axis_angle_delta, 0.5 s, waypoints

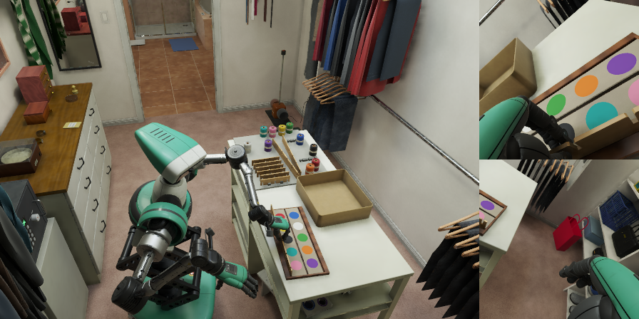R 377 -491 284, 0 0 -100, 100 0 0, 96, tips 15 -12 123, 21 106 124, 4 106 125, -13 107 122, -28 104 102. L 575 -84 50, 7 4 -100, -95 -29 -8, 0, tips 15 -38 125, 24 -52 126, 6 -55 125, -10 -43 56, -22 -42 51. Base. Camera 402 -1135 1293, -2 80 -60, 100 2 0

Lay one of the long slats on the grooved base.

right position: 0.0 0.0 0.0
left position: -0.1 0.0 -1.4; rotation: 0.45 0.54 0.71 0.1; gripper: 0.0; thumb: 0.7 -3.6 -1.8; index: -0.6 2.2 -1.1; middle: -0.1 1.5 -0.8; ring: -0.1 0.0 0.0; little: 0.0 0.1 0.1
base: 0.0 0.0 0.0
